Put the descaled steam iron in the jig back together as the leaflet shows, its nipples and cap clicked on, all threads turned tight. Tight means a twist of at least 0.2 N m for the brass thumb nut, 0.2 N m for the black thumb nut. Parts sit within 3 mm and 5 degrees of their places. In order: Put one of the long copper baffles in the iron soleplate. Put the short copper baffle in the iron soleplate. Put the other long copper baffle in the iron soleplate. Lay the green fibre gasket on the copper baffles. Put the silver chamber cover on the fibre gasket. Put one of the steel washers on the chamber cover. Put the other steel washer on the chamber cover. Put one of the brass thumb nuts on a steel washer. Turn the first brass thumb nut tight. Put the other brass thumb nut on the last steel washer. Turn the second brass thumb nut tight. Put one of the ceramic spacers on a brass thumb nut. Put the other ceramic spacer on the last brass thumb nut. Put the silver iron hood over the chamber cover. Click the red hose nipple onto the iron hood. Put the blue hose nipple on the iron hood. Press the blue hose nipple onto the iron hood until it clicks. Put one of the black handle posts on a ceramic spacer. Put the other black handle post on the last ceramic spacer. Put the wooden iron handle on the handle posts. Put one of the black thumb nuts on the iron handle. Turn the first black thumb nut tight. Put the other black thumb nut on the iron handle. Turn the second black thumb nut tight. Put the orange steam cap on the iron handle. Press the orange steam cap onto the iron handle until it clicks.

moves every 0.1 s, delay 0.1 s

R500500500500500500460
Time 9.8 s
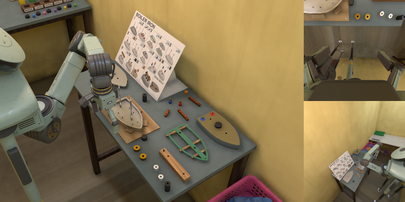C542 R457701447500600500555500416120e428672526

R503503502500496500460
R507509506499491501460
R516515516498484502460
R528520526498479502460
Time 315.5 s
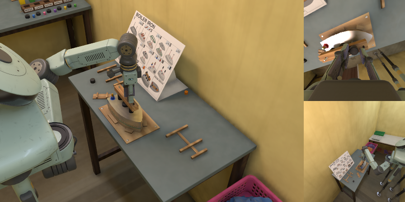C542 R475715497499600500521500402032e391685496

R495483506501484500500
R490484513501473500500
R484489522500463499500
R479494530500458499500
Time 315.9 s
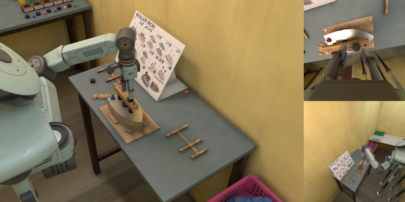C542 R472708500499600501547501412043e388679492

R475499534500458500500e480490487
R473503536500458500500e482490487
R472506537501459500500
R472507537501460500500
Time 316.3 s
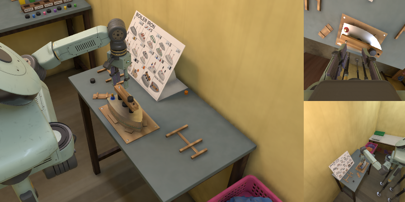C542 R463708513500600500585500448043e382676488

R472509538501460500500e488503495
R471511539500459500500e491505497
R472512538500460500500
R472513538501461500500
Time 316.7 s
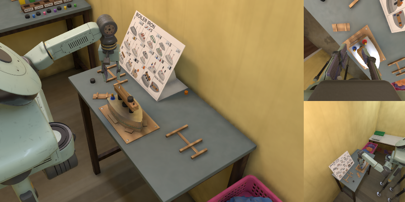C542 R450712530500600500600500510043e376676486

R472514538501461500500
R472515537501461500500
R472517537501461500500e499509504
R473518536501461500500e501511506
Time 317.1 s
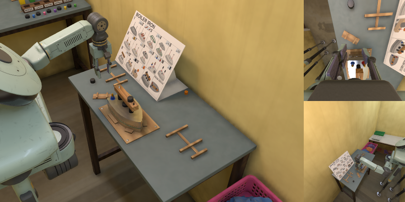C542 R440717544500600500583500556043e375677486

R474520536501461500500
R475521535501461500500
R476523533501460500500
R478524530501461500500
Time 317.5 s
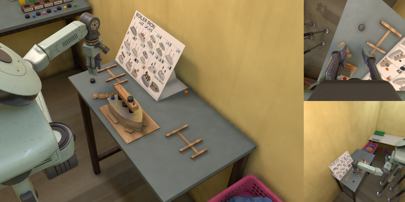C542 R429725559500600500540500592043e376682488

R483524524501465500500
R487524518501470500500
R493519511501478500500
R497513505500485500500
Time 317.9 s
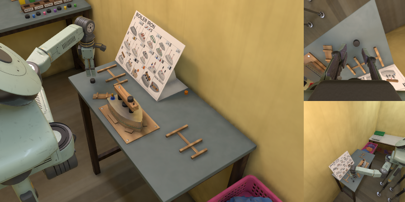C542 R422735569500600500490500600043e378686491

R500507501500492500500
R500503500
hold
hold
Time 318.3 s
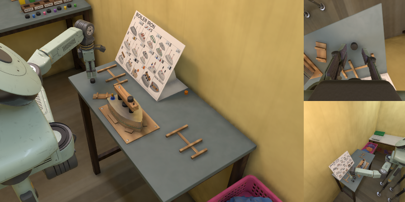C542 R421739571500600500476500597043e378688491

hold
R501511500
R501521499
R500525500
R499518500
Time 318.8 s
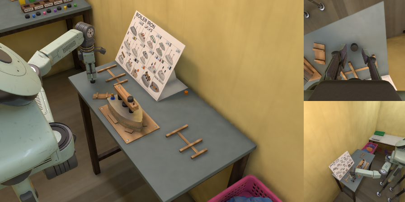C542 R421743571500600500476500597043e378690492

R499510500
R500503500
hold
hold
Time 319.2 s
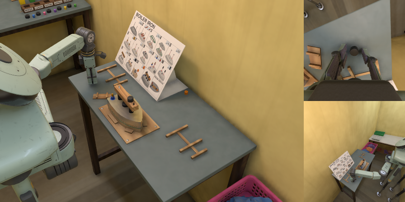C542 R421748571500600500476500597043e377692492

R500500500500500500480
R500500500
hold
hold
hold
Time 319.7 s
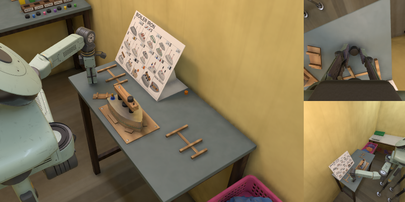C542 R421748571500600500476500597027e377692492

hold
hold
R500500500500500500496
hold
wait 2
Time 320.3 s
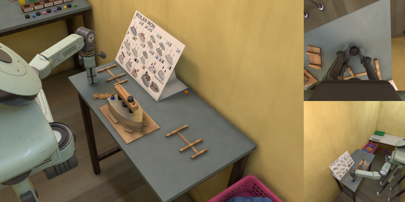C542 R421748571500600500476500597026e377692492

hold
R500493500500499500500
R501487499500496500500
R504483495500486500500
R507484491500476500500
R512481484500467500500
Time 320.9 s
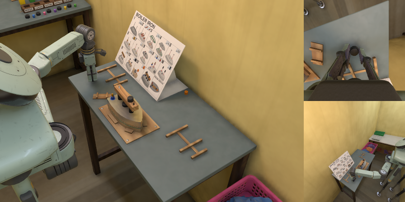C542 R422744570500600500468500595025e377689491

R517477478500463500500
R520476474500461500500
R521476473500461500500
R523476471499460500500e499483492
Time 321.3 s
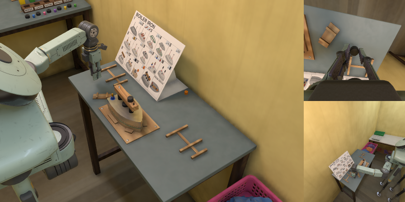C542 R429734560499600501422499563025e375679487

R524476470499461499500e498491495
R524477470499461499500e498498498
R522477471500461500500e499501500
R523477471500461500500e501501501
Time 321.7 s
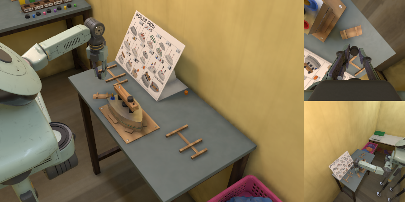C542 R437725550500600501402500519025e375677485

R524478470500461499500e503501502
R524478470499461499500e505496501
R523479471499461500500e508496503
R524478470499460500500e509497504
